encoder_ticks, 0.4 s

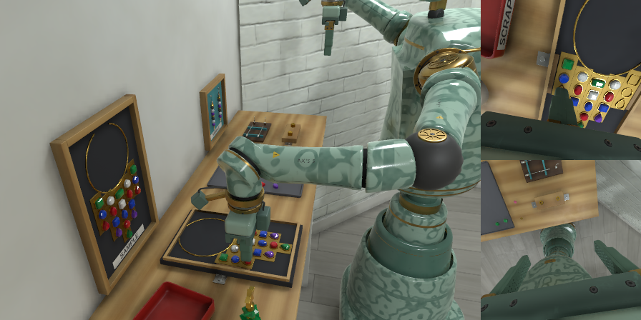R joints 125 32 -79 117 -101 126 -133, 331 -103 300, 0 0 -100, 0 -100 0, 110. L joints 71 78 -68 81 117 -103 34, 441 558 39, 0 1 -100, -1 -100 -1, 0. Torso joints 323. Base. Camera 301 1080 558, 23 -84 -49, -97 -25 -4
3475,2407,1150,3376,901,3477,529,110,2855,2934,1277,2969,3378,877,2435,0,323,0,0,2048

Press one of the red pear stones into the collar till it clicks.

3478,2409,1153,3378,903,3480,529,110,2868,2937,1280,2980,3396,844,2456,0,322,0,0,2048
